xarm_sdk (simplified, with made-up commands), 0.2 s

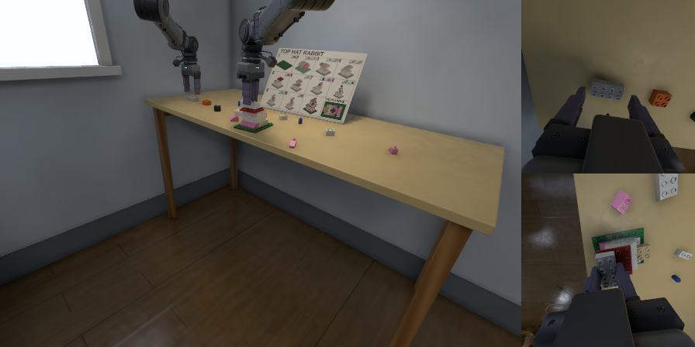R 165 -40 843, 0 0 -100, 98 17 0, 30. L 275 474 791, 0 0 -100, 1 -100 0, 78. Base. Camera -490 -669 1026, 67 58 -46, 67 -74 5
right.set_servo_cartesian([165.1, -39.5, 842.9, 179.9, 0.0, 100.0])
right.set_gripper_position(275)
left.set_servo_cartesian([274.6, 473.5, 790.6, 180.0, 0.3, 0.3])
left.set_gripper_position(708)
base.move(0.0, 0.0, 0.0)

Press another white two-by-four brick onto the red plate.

right.set_servo_cartesian([165.2, -40.2, 842.8, 179.9, 0.0, 99.9])
right.set_gripper_position(2)
left.set_servo_cartesian([275.0, 475.7, 788.6, 179.9, 0.2, -0.1])
base.move(0.1, -0.2, 0.0)
